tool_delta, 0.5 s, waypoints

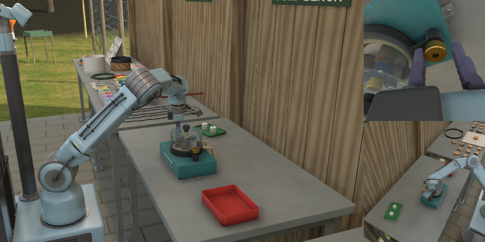R -23 558 1506, 1 100 -1, -6 1 100, 36. Base. Camera 671, 0 32 95, 100 1 0

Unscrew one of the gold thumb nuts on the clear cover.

R509500502500500565500
